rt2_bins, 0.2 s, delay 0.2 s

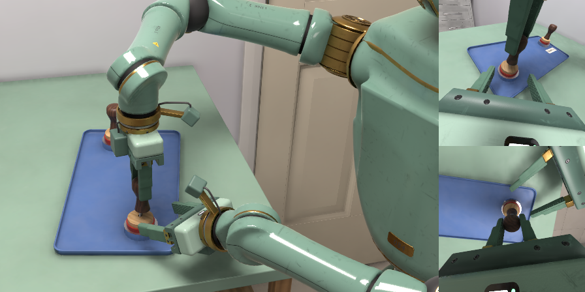R 546 -264 101, 0 0 -100, 25 97 0, 32. L 533 -219 54, 19 -91 -37, -98 -21 1, 70. Base. Camera 1018 554 775, -52 -67 -53, -80 60 3

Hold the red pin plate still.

0 128 128 128 128 128 128 252 128 128 128 128 128 128 93 128 128 128
